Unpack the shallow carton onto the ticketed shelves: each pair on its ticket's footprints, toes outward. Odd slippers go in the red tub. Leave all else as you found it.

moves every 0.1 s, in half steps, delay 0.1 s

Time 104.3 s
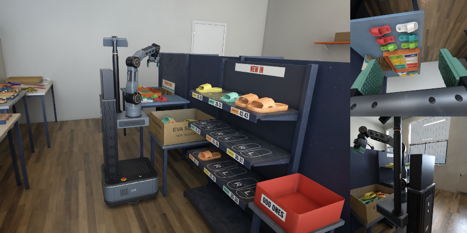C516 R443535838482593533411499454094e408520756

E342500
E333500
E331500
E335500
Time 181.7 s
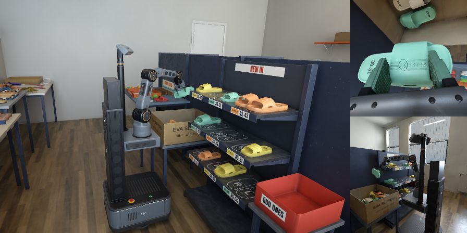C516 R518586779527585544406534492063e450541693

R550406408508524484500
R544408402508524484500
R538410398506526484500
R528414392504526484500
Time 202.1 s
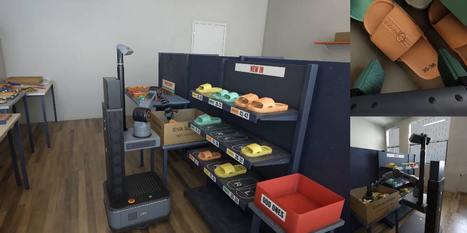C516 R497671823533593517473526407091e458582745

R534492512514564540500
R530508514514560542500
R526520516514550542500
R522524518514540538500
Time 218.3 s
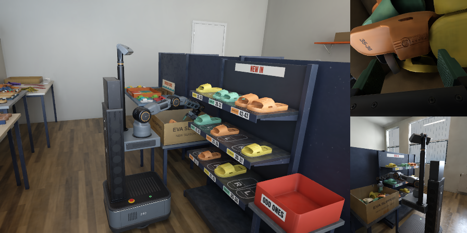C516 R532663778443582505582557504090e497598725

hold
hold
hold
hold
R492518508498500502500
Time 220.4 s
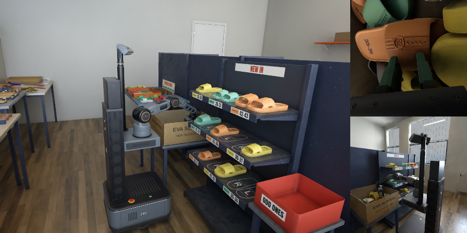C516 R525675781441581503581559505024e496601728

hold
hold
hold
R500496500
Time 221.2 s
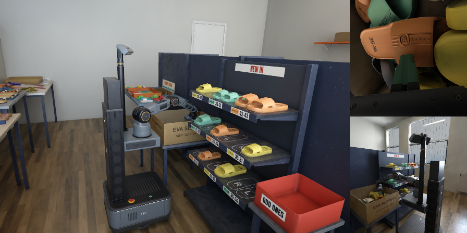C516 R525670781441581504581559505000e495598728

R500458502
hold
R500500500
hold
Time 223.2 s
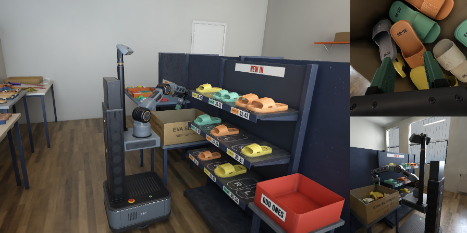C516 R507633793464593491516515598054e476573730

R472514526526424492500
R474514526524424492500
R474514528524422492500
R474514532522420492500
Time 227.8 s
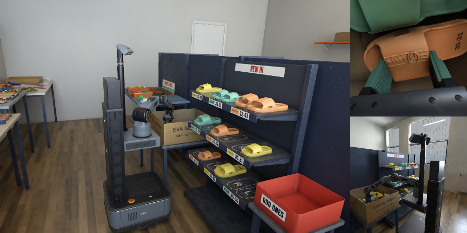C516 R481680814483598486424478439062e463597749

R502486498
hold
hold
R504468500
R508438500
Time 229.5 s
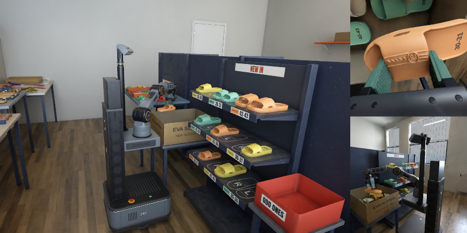C516 R487629812483598486424478438062e463578741

hold
R500490500e500486498
R500474500e500470498
R500458498e500456498
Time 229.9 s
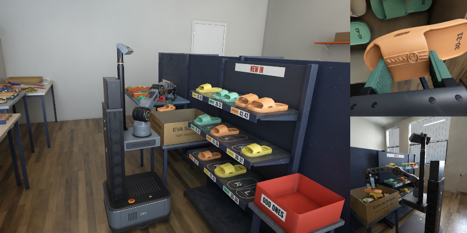C516 R487628812483598486424478438062e463577741

R500450500e500452498
R500448500e500452498
R500454500e500454500
R500468500500500500500e500462500
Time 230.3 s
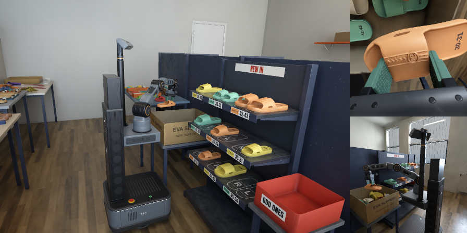C516 R487617812483598486424478438062e463567741

R500486500
hold
hold
hold
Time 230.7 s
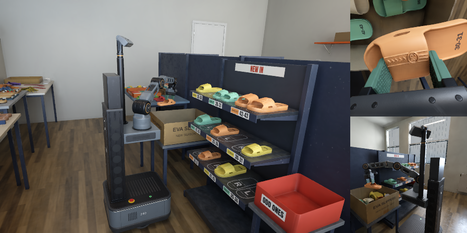C516 R487615812483598486424478438062e463562741

hold
R506496486500512500500
R512492470498526498500
R518488454496538496500
R520488442494546494500
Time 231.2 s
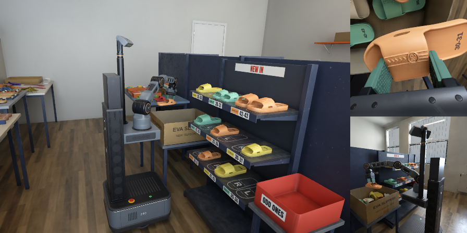C516 R488614809483598487419479446062e463558738

R522488430494554494500
R524486420494558494500
R526484412494560492500
R526484408494562492500
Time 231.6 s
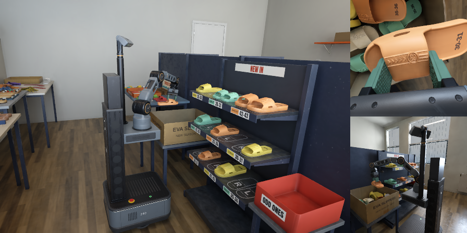C516 R492611795483598490403481482062e463545726

R524482402492562492500
R524484398492560492500
R524484392492558492500
R522486388490556494500
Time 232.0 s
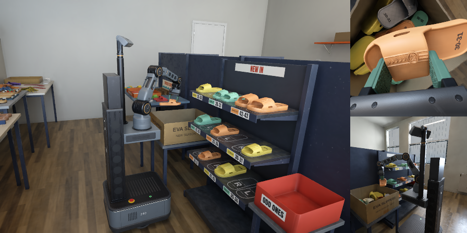C516 R498608774485599493405488528062e460534711

R520490384490554494500
R520494380490552496500
R518500378490550496500
R516508378490548496500
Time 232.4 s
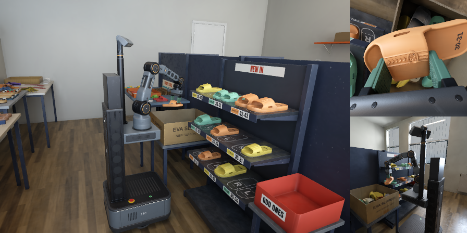C516 R502606749486599493424494565062e454527695

R514520380490548498500
R514530384492548498500
R516542388494550498500
R516554394494550498500
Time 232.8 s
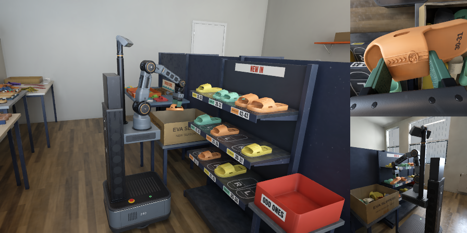C516 R505610723485599492453500588062e449524685

R516568404496552498500
R516582414496552496500
R518594424496552494500
R518602438496550490500
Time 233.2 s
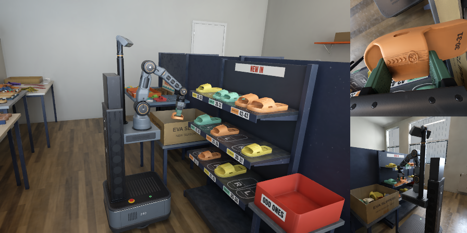C516 R508625702485599495490504599062e452525683

R514610452498550486500
R510616464498550484500
R506618476500548482500
R502616486502548480500
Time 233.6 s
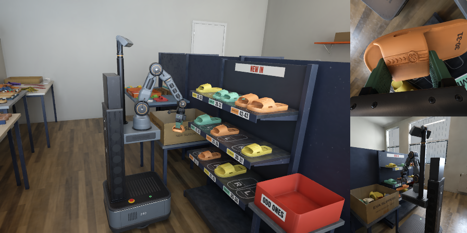C516 R510648691492600497529505596062e467529683

R494612496506550478500
R490608502508550476500
R490592506510544478500
R490574512514538482500
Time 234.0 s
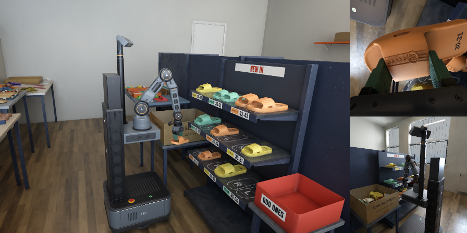C516 R509672689507600501562495578062e485540685

R488564514514534484500
R490568518518538484500
R496576524524546482500
R508566528522540486500
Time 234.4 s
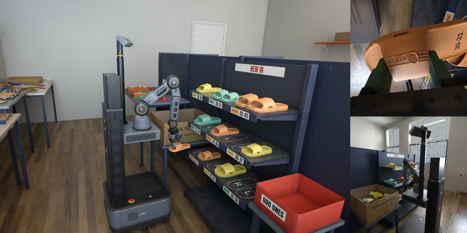C516 R507687692521597507580478556062e499554688

R524546526514522492500
R526524518506510496500
hold
hold
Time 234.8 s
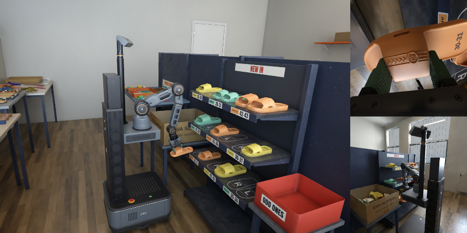C516 R511698697530594512587467536062e506567693

R504500502
R524504510
R548508520
R568512530500498498500
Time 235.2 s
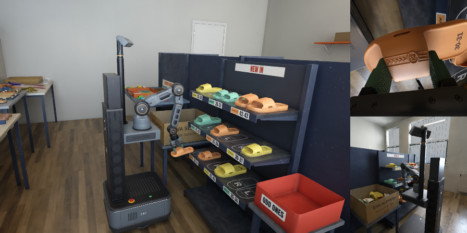C516 R513698698531594512588467535062e506567693

R580514534
R580512534
R572512532
R554514524
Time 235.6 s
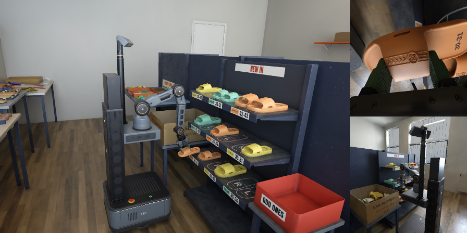C516 R529701704531594513587467536062e507570696

R538514516
R524510510
R514508506498500500522
R508504502
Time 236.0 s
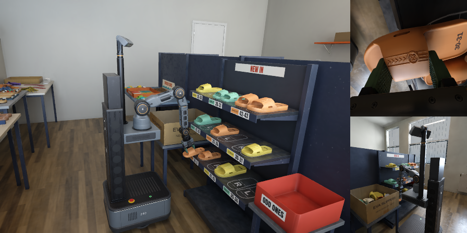C516 R538704709531594513587467536062e508574698

hold
hold
hold
hold
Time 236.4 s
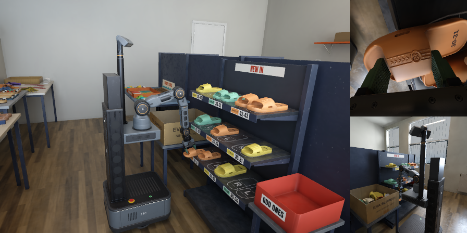C516 R539705709531594512587467536075e508575698

R500498500502500498500
R500494502508498486500
R500490502512498472500
R500484502518500460500
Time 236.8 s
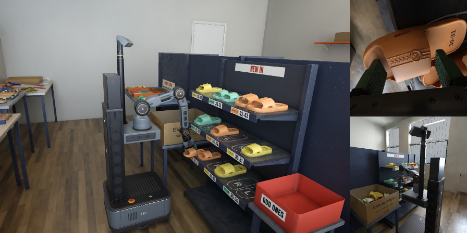C516 R539704709535593514585462536084e508575698

R500480502520500454500
R496478500522500452500
R498478502522500454500
R504484504516500462500
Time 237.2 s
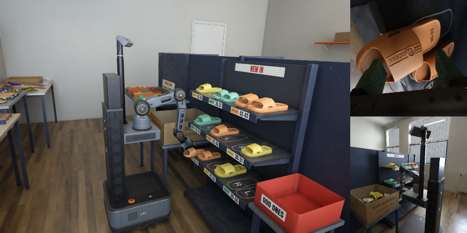C516 R539700709562574526568433529084e510579697

R516490508510500474500
R534494514506500486500
R548496520
R552498524
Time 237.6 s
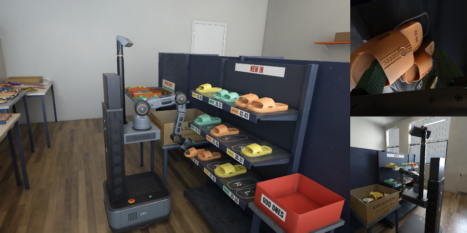C516 R542698711576557532553418522084e512585697

R552500524
R554500522
R552498520
R542498518
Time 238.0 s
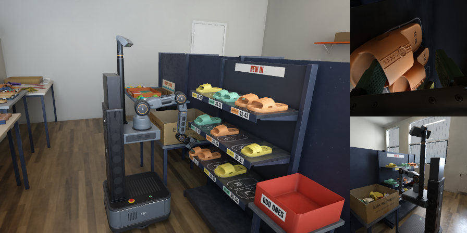C516 R554698716576557532553418522084e511585699

R530498514
R516500506
hold
R500500500
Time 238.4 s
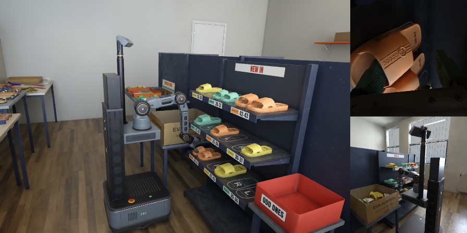C516 R561698719576557532553418522084e511585699

hold
R496498500
R480494490
R460488482
R444484476
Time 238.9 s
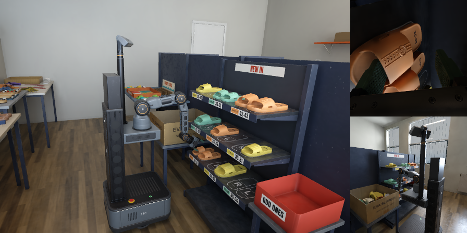C516 R559697718576557532553418522084e511585699

R436482472498498502500
R422478466488490508500
R414470464476478514510
R416466468462464520500
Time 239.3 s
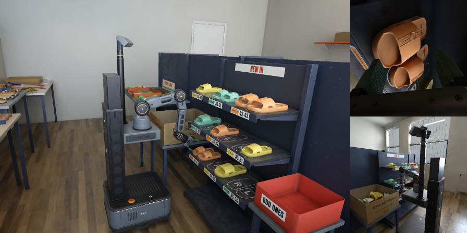C516 R545693712573560532554420527084e510578696

R428464472450450526500
R444462474444442528500
R458458472444438524500
R468450470446436522500
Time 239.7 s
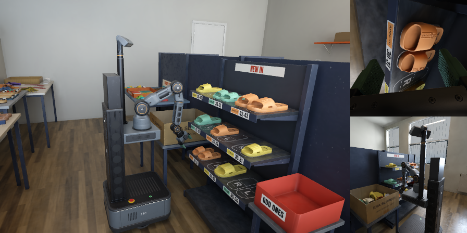C516 R529685706550581529550445567094e503560691

R474440470446434520500
R478430472448432514500
R484422478452430510500
R490414488454430506500
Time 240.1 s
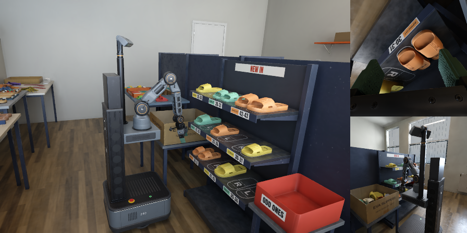C516 R523673700528595513513483598094e489543689

R494412502458428502500
R496412520464428498500
R496412538470428494500
R496418558474428490500
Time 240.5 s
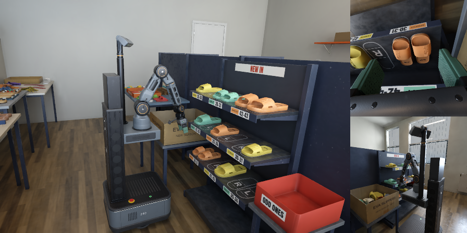C516 R521654700524597497461512591094e471531689

R494426576480428488500
R492436590486428488500
R486446598488430488500
R482458606488430488500
